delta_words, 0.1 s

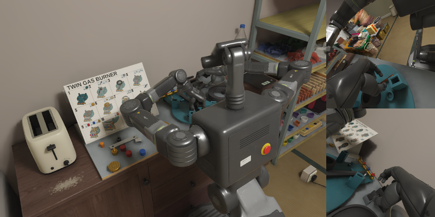R 194 739 1268, -48 86 16, -82 -51 26, 48, tips 15 15 124, 23 79 126, 6 78 125, -10 40 66, -21 39 60. L 143 776 1040, 0 100 0, -99 0 13, 10, tips 15 -29 124, 15 -64 125, 6 -43 74, -10 -40 66, -21 -39 60. Base. Camera 847, -3 59 81, 100 5 0

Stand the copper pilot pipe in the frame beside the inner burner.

R right 0 open 1t500500500i500500500m500501500r500500500l501500500 L left 1 down 14 tipaway 0 open 1t501499500i500500500m500500500r500500500l500500500 B500500500
